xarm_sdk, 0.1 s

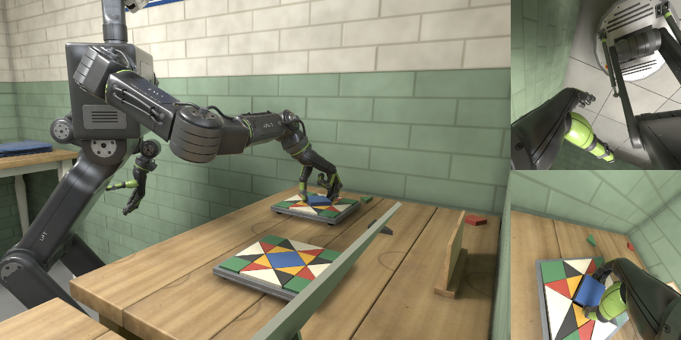R 568 -182 860, 0 0 -100, 100 7 0, 54, tips 15 11 125, 24 80 125, 6 80 126, -10 43 56, -22 42 51. L -62 193 755, -86 -22 -46, -38 -32 87, 96, tips 15 12 123, 21 -106 124, 4 -106 125, -13 -107 122, -28 -104 102. Base. Camera 298 -1105 1135, 10 97 -21, 99 -10 0
right.set_servo_cartesian([567.8, -182.1, 860.5, 179.9, 0.3, 94.1])
right.set_gripper_position(475)
right.move_thumb(15.3, 11.1, 124.6)
right.move_index(24.1, 79.7, 125.3)
right.move_middle(6.2, 79.9, 125.5)
right.move_ring(-10.4, 43.1, 55.6)
right.move_little(-21.8, 41.8, 50.6)
left.set_servo_cartesian([-62.3, 192.6, 755.0, 118.1, 11.1, -70.1])
left.set_gripper_position(850)
left.move_thumb(15.0, 12.0, 123.1)
left.move_index(21.1, -105.7, 124.2)
left.move_middle(4.0, -106.2, 125.3)
left.move_ring(-12.5, -106.9, 121.5)
left.move_little(-28.1, -104.4, 102.2)
base.move(0.0, 0.0, 0.0)

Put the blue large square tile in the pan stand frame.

right.set_servo_cartesian([566.5, -183.1, 860.0, 179.9, 0.3, 94.0])
right.set_gripper_position(346)
right.move_thumb(15.3, 17.1, 124.1)
right.move_index(24.1, 76.2, 125.3)
right.move_middle(6.2, 76.4, 125.0)
right.move_ring(-10.6, 43.4, 55.4)
right.move_little(-21.4, 41.7, 50.6)
left.set_servo_cartesian([-62.2, 192.7, 755.0, 118.1, 11.1, -70.1])
